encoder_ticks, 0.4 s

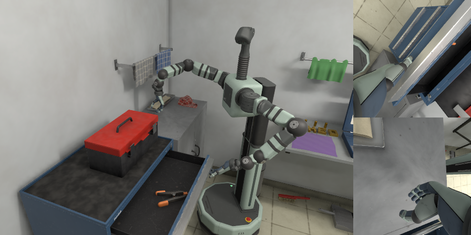R joints 111 29 59 70 71 -26 127, 592 -241 1010, 63 12 -76, -77 -2 -64, 36, tips 12 15 104, 18 64 105, 3 64 105, -10 64 102. L joints 88 116 37 120 -14 -20 52, 337 376 945, 86 -46 24, -21 11 97, 0, tips 54 -81 67, 20 -68 88, 4 -71 93, -11 -66 89. Torso joints 797. Base. Camera 668 1391 1734, -13 -89 -44, -99 14 2
3309,2373,2716,2848,2850,1751,3492,36,12,15,104,18,64,105,3,64,105,-10,64,102,3050,3369,2466,3408,1890,1815,2642,0,54,-81,67,20,-68,88,4,-71,93,-11,-66,89,797,0,0,2048

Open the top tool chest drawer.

3309,2374,2717,2850,2850,1752,3493,36,13,15,104,18,64,105,3,63,106,-10,64,102,3031,3385,2482,3406,1899,1796,2638,0,54,-81,67,19,-66,88,4,-71,93,-11,-63,89,797,0,0,2048
